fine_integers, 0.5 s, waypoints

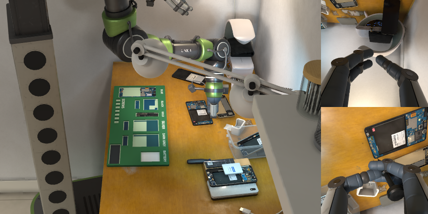R 436 -148 52, 9 17 -98, 33 93 19, 0, tips 0 4 125, 12 -1 128, -12 4 128. L 438 165 302, 71 -29 -64, 35 94 -4, 4, tips 0 11 146, 12 -10 147, -12 -10 147. Base. Camera -116 -1398 1054, 23 78 -58, 96 -28 0
43614,-14759,5236,5251,30214,2791,0,0,383,12483,1151,-98,12833,-1152,375,12765,43846,16485,30238,3876,22399,-2316,417,0,1095,14570,1151,-1031,14667,-1152,-1032,14651,0,0,0

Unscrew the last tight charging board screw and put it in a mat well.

42788,-13306,5205,22227,19971,1563,0,0,1820,11192,1151,-1526,11865,-1152,-708,12060,43840,16493,30239,3876,22400,-2316,455,0,1171,14620,1152,-1081,14656,-1152,-1044,14647,-7,0,0
